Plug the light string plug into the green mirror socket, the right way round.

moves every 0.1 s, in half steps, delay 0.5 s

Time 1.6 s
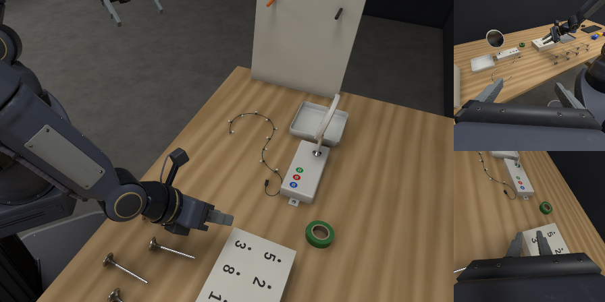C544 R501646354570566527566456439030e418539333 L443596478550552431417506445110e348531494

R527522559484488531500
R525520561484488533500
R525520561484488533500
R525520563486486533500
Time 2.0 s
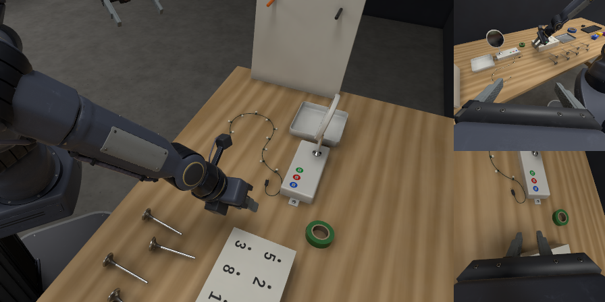C544 R512654366556579524578460451030e431550328 L443596478550552431417506445110e348531494

R523518559486488531500
R521514553487490527500
R516512545489490521500
R512510535491492516500
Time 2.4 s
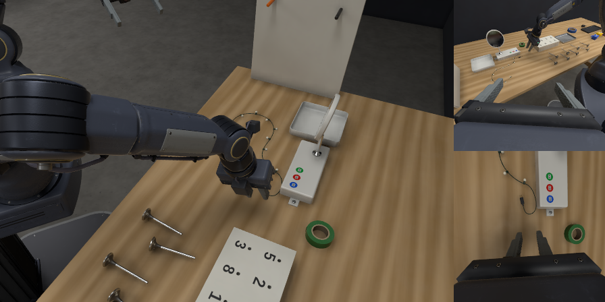C544 R520659380531593518591477465030e446563328 L443596478550552431417506445110e348531494

R507504522493496510500
R503502510496498506500
R500500502
hold
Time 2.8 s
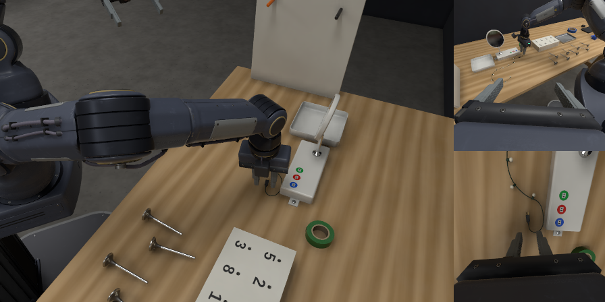C544 R525663392509599511596494474030e461575340 L443596478550552431417506445110e348531494

hold
hold
hold
hold
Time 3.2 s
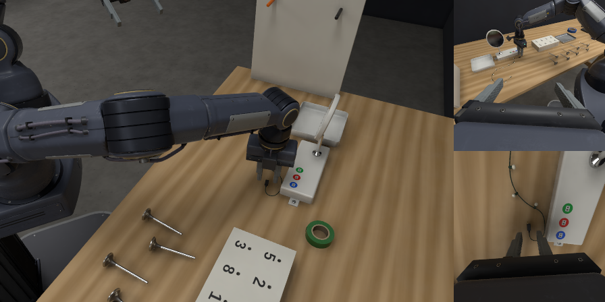C544 R527664396501600507597500477030e466580348 L443596478550552431417506445110e348531494

hold
R498496500
hold
R496496500
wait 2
R498502500500500500492
R498518500500502500500
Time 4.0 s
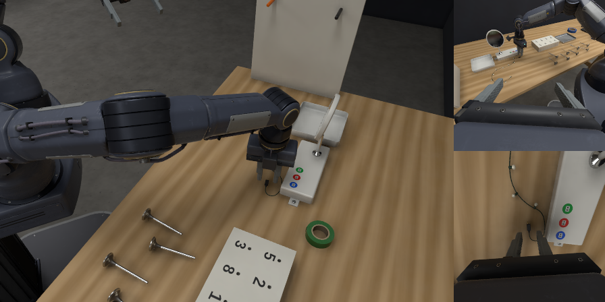C544 R527664397502600507597500477030e466581348 L443596478550552431417506445110e348531494

R498532500500504500500
R496534500500504500500
R496526500500504500500
R498514500
hold
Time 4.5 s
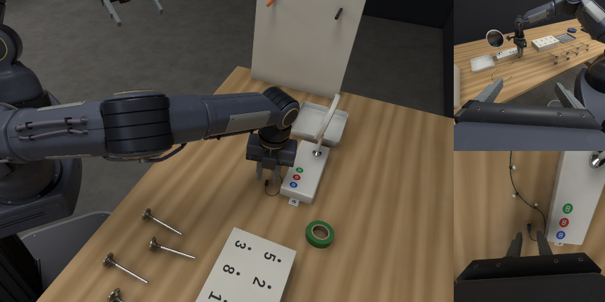C544 R527664397502600507597500477030e466580348 L443596478550552431417506445110e348531494

R498498500
R498498500500500500478
hold
hold
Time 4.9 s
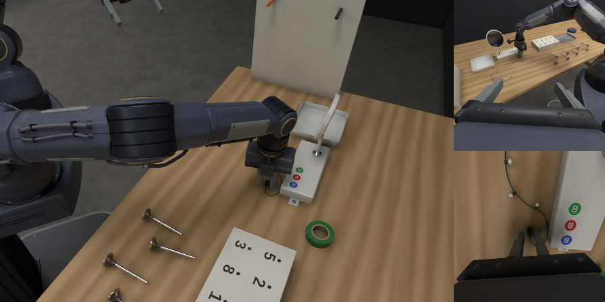C544 R526671397502600507597500475022e467584348 L443596478550552431417506445110e348531494

hold
hold
hold
hold
hold
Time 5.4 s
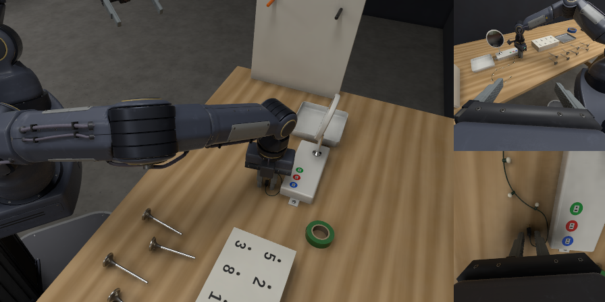C544 R526671397501600507597500474022e468584348 L443596478550552431417506445110e348531494

R498478500502514500500
R498460502506530500500
R500454502508538502500
R500462502508538504500
R502468504506538504500
R500476504506536504500
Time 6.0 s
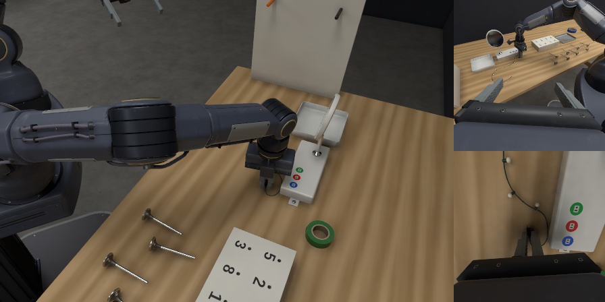C544 R526671397501600507597500474008e468584348 L443596478550552431417506445110e348531494

R500480504506536502500
R500484502506538502500
R500488502506538504500
R502490502506538506500
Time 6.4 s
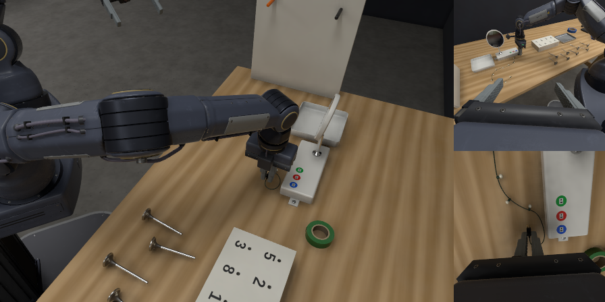C544 R527664397503599511589503455008e465579347 L443596478550552431417506445110e348531494

R502492502504538506500
R500494502504536506500
R500494502502536506500
R500496502502536508500
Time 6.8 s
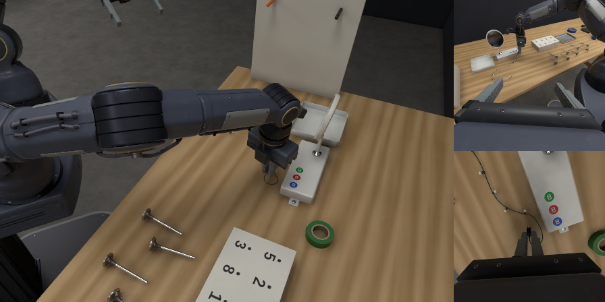C544 R527659398504599515571507430008e464576346 L443596478550552431417506445110e348531494

R500498502500536508500
R500500498499536510500
R500502498497536512500
R500504498497536512500
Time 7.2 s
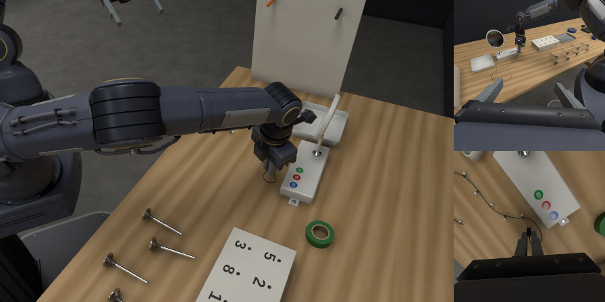C544 R528658398504598517550513414008e464575347 L443596478550552431417506445110e348531494

R500504498495536512500
R500506498495536512500
R500510498493534514500
R498514496493534516500
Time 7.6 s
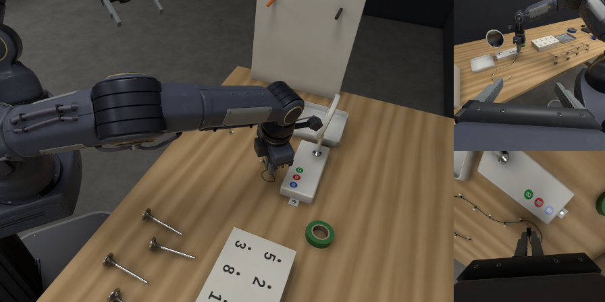C544 R528658399503598517528515405008e464575349 L443596478550552431417506445110e348531494

R498516498493534518500
R498516496491532516500
R498516498491530514500
R496514498493528514500
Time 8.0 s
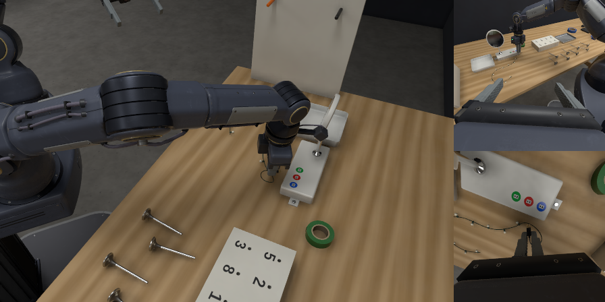C544 R529659398498599514500514401008e466576353 L443596478550552431417506445110e348531494

R496510498497518510500
R498504498498508504500e508518504
hold
R498498500500502500500
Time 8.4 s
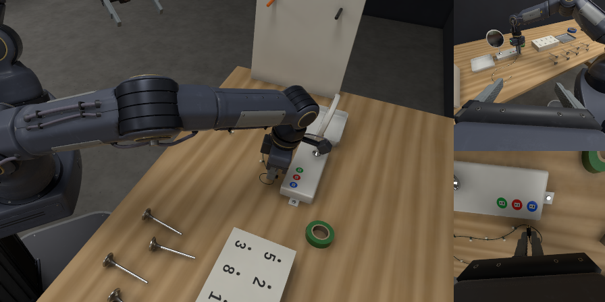C544 R529663398488599510472506404008e469581358 L443596478550552431417506445110e348531494

hold
hold
hold
R506502496500500500507
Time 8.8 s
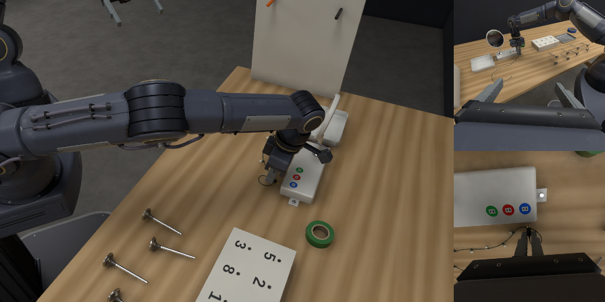C544 R528665397482598509459500409008e471585360 L443596478550552431417506445110e348531494

R512504493500502500500
R512500495
R510494495
R510490495498500496500
R514490493495500490507
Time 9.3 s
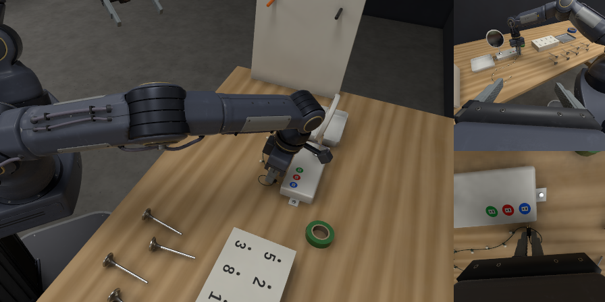C544 R528665397482598509458500409008e471586360 L443596478550552431417506445110e348531494

R514492491493500484500
R510494493491500480507
R508496494489500473500
R504496496486500469500
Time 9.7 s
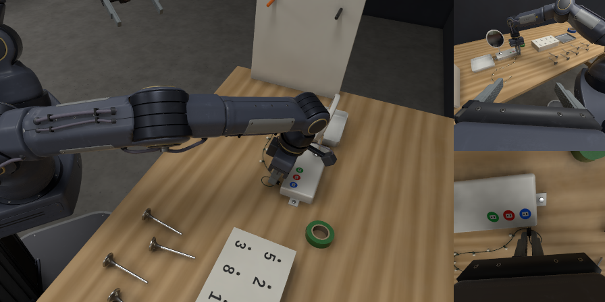C544 R530665397480598509457500410008e472588362 L443596478550552431417506445110e348531494

R502494496484500465500
R504494496484500463500
R504494496482500461500
R504496496482500463500
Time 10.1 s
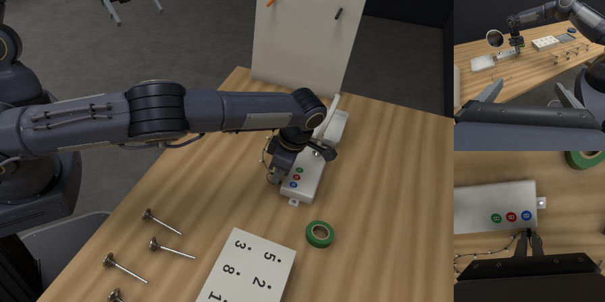C544 R532664396489599505457500410009e471584361 L443596478550552431417506445110e348531494

R506496498482500463500
R506496496484500463500
R506496496484500463500
R506494496482500463500
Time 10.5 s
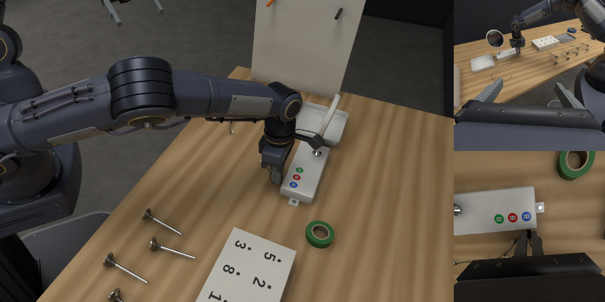C544 R533664395512599494457500410009e466573360 L443596478550552431417506445110e348531494

R506496496482500463500
R506496496482500463500
R504496496482502465500
R504496496484502469500
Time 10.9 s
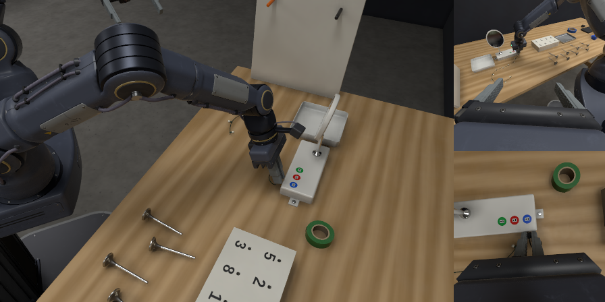C544 R534664395534592484457500410009e462565366 L443596478550552431417506445110e348531494

R504498496491500480500
hold
hold
hold
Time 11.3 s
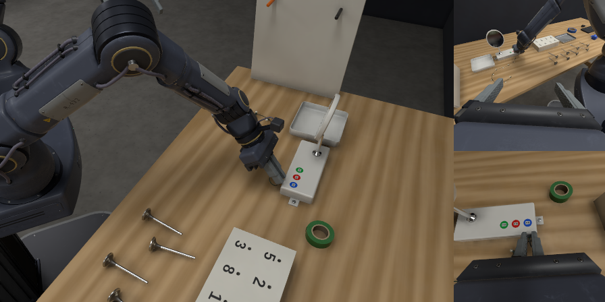C544 R535663394559576472457500409009e460561376 L443596478550552431417506445110e348531494

hold
R500484498500502502490
R502472500502502504500
R510464507504500506500
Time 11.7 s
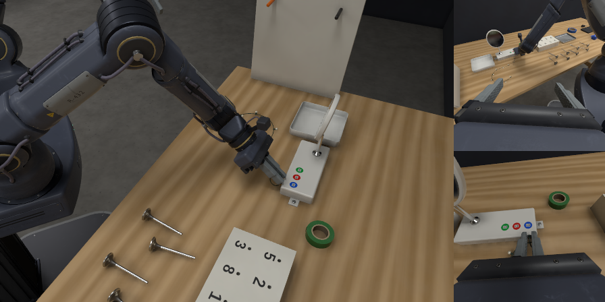C544 R536663394569564467457500410009e460562383 L443596478550552431417506445110e348531494

R521468517504500508500
R535480526504500508500
R544492530504502508500
R542500530504500506500
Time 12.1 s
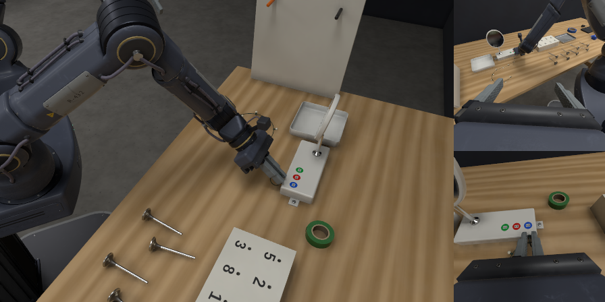C544 R536662394569565467457500410009e459561382 L443596478550552431417506445110e348531494

R535500524502500504500
R525502517502500504500
R516504509
R506504506
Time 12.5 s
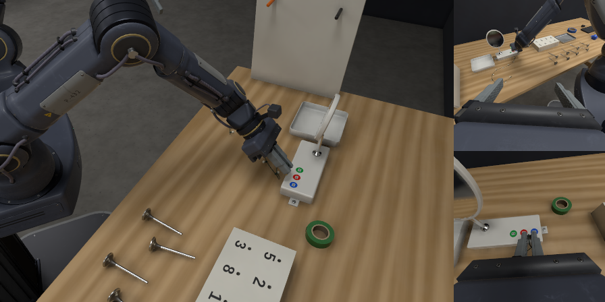C544 R539656396566568469457500410008e459560380 L443596478550552431417506445110e348531494

R502500504
hold
hold
hold
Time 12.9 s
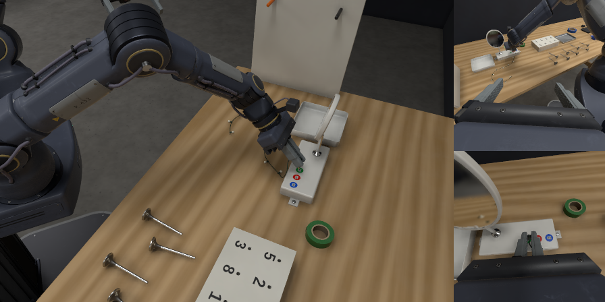C544 R549656402562572470456500410008e462566382 L443596478550552431417506445110e348531494

hold
hold
R498500498498500498500
R496502500496498492500
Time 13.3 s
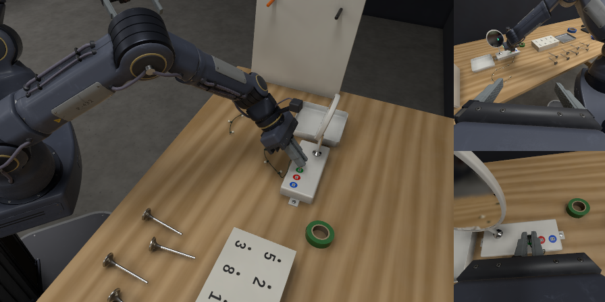C544 R550657403562572470456500410008e463567383 L443596478550552431417506445110e348531494

R494504502495496490500
R496506502
R498510500
R498510500
R498508498
R498508498
R498512498
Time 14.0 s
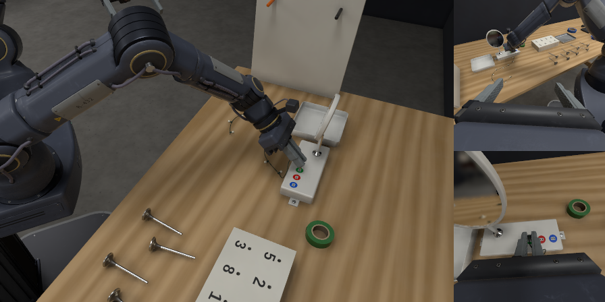C544 R549657404566569469458500409008e463567384 L443596478550552431417506445110e348531494

R498514498
R498518498
R498518498
hold
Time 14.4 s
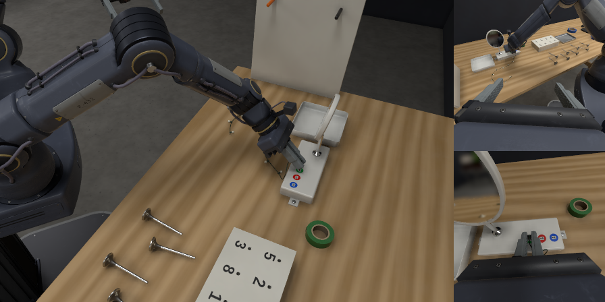C544 R549659404566568469458500409008e463568385 L443596478550552431417506445110e348531494

hold
R498506498
R498504498500500502514
R498502498
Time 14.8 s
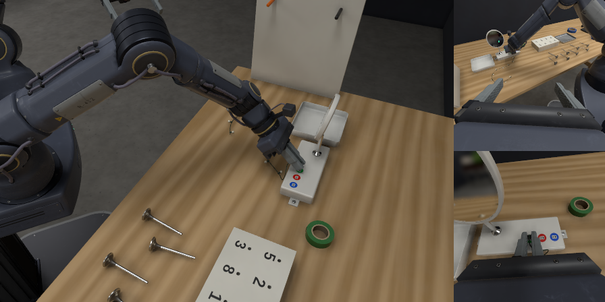C544 R549661404567568469458500409008e464569386 L443596478550552431417506445110e348530494

hold
hold
hold
hold
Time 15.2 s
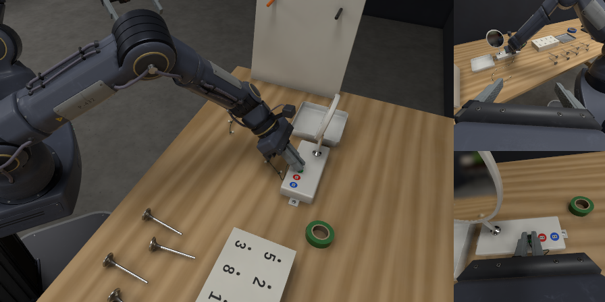C544 R549661404567568469458500409008e464569386 L443596478550552431417506445110e348531494

R496496500
R488488505
R480480509
R471468512
R465464514
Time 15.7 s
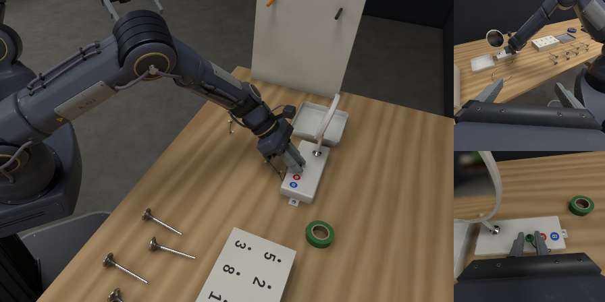C544 R549662404566568469458500409022e464569386 L443596478550552431417506445110e348531494

R461460516
R461460518
R465462514
R471468514
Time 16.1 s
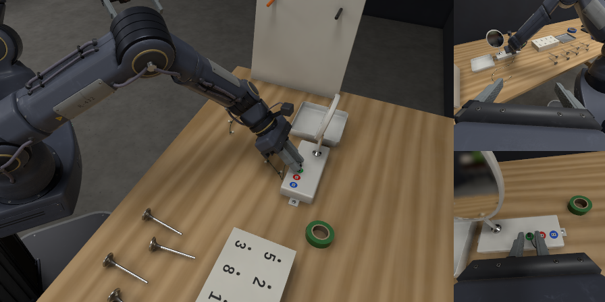C544 R547660405566568469458500409022e463567386 L443596478550552431417506445110e348531494

R482482505
hold
hold
hold
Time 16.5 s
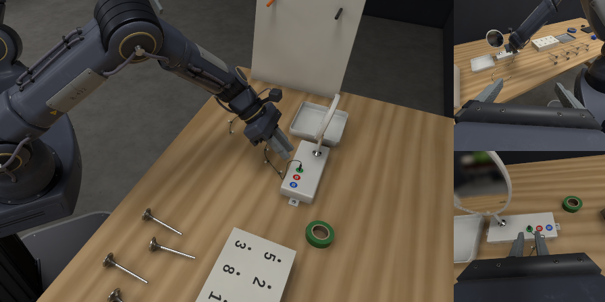C544 R540652408566568469458500409022e458560386 L443596478550552431417506445110e348531494

hold
hold
hold
hold
